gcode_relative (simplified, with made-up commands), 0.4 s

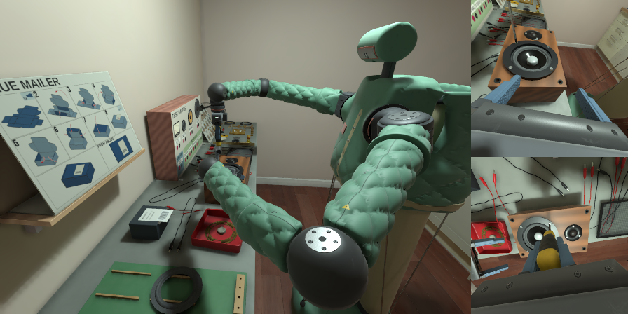R 725 -80 1101, 0 0 -100, 11 -99 0, 29. L 640 103 984, -18 -83 -53, -98 22 0, 110. Base. Camera 495 952 1443, 13 -91 -40, -99 -14 1

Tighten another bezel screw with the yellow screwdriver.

T1 G91 G1 X-0.2 Y-0.7 Z-0.2 A0.2 B-0.3 C-46.0 S19.0
T2 G91 G1 X0.0 Y0.0 Z0.0 A0.0 B0.0 C0.0 S110.0
